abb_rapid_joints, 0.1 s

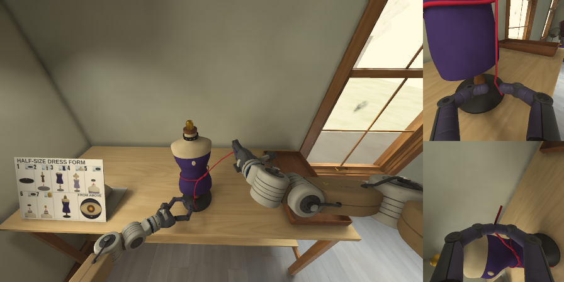R joints 67 28 -88 121 14 -84 -124, 516 -91 364, 93 15 -34, -29 -30 -91, 0, tips 0 -5 132, 0 7 133. L joints 8 6 1 67 -49 1 81, 470 103 91, 65 -72 -23, -74 -67 0, 16, tips 0 17 130, 0 -15 131. Torso joints 578. Base. Camera 105 0 704, 81 0 -58, 0 -100 0
T_ROB_R: MoveAbsJ [67.4,28.3,-87.6,121.1,13.7,-83.9,-123.7], vmax, fine, tool0;
T_ROB_R: g_MoveTo 0.0;
T_ROB_R: Set_thumb [0.0,-4.5,131.8];
T_ROB_R: Set_index [0.0,7.3,133.0];
T_ROB_L: MoveAbsJ [7.5,5.8,0.8,66.6,-49.1,1.4,81.2], vmax, fine, tool0;
T_ROB_L: g_MoveTo 15.7;
T_ROB_L: Set_thumb [0.0,16.8,129.8];
T_ROB_L: Set_index [0.0,-15.5,130.7];
Set_torso [577.7];
Set_base [0.0,0.0,0.0];

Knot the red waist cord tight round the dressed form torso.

T_ROB_R: Set_thumb [0.0,15.5,113.9];
T_ROB_R: Set_index [0.0,-24.4,104.1];
T_ROB_L: MoveAbsJ [6.9,3.0,0.7,66.1,-45.0,0.9,79.3], vmax, fine, tool0;
T_ROB_L: g_MoveTo 16.3;
T_ROB_L: Set_thumb [0.0,16.0,129.1];
T_ROB_L: Set_index [0.0,-16.2,130.5];
Set_base [0.0,-0.1,0.0];
